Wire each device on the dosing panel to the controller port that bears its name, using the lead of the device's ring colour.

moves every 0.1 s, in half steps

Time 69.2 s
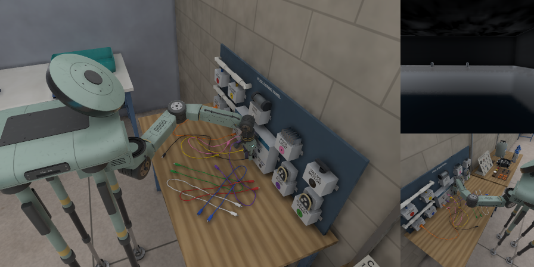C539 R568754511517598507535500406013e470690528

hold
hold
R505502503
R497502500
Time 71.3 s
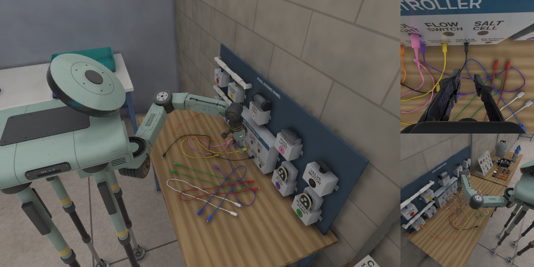C539 R549730503520598507530500405030e452676532

R410470429500542503500e443492512
R429492408498546504500e473502509
R457510389498548504500e513508500
R487526382498544504500e551510490
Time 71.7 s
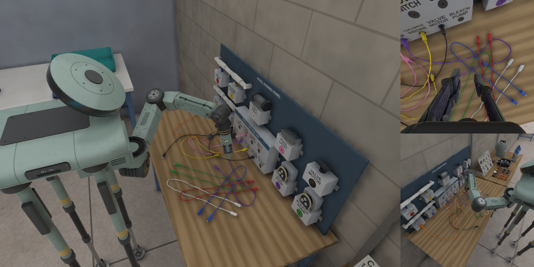C539 R534727485520598500499501400030e446675533

R510538379498542504500e579512480
R527546383500538503500e593514472
R532554387500536503500e596518466
R533558394498532501500
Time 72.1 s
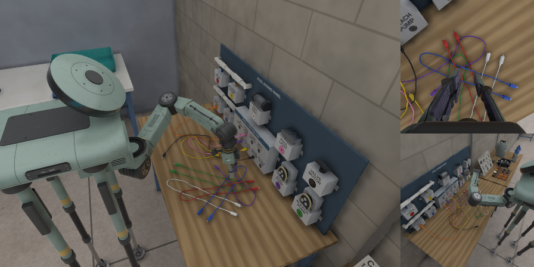C539 R538736461517598495471501404030e464678528

R535562400498530501500
R532564412500524500500
R524556434500516500500e558522466
R514542460
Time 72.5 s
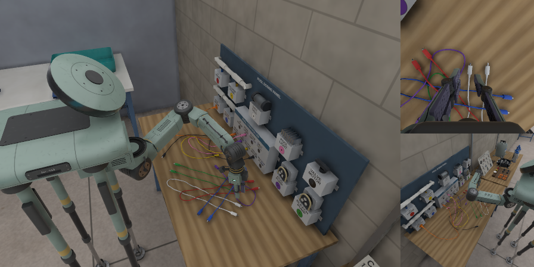C539 R544749443515599493455500411030e481684519

R506524485499502498500
R502510496
hold
hold
